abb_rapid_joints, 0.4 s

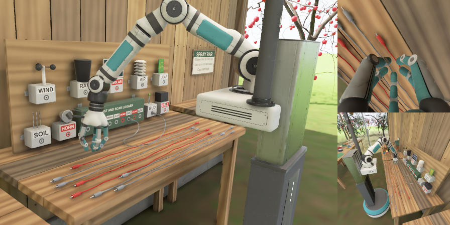R joints -36 53 89 15 33 112, 534 385 68, -1 17 -99, 3 -99 -17, 30, tips 0 -23 147, 21 -7 146, 13 18 147, -13 18 147, -22 -7 146. Torso joints 766. Base. Camera -370 1099 514, 58 -78 -25, -79 -60 6
MoveAbsJ [-35.7,53.2,89.0,15.0,33.4,111.7], vmax, fine, tool0;
g_MoveTo 29.5;
Set_thumb [0.0,-23.2,147.0];
Set_index [21.4,-6.6,146.3];
Set_middle [13.0,18.3,146.6];
Set_ring [-13.3,18.5,146.9];
Set_little [-21.6,-7.0,146.5];
Set_torso [765.7];
Set_base [0.0,0.0,0.0];

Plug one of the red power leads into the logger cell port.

MoveAbsJ [-35.6,53.6,89.0,15.0,33.1,111.5], vmax, fine, tool0;
g_MoveTo 29.9;
Set_thumb [0.0,-23.3,147.0];
Set_index [20.9,-6.1,146.5];
Set_middle [13.4,18.4,146.5];
Set_ring [-13.5,18.7,146.9];
Set_little [-22.3,-6.5,146.4];
Set_base [0.2,0.0,0.0];
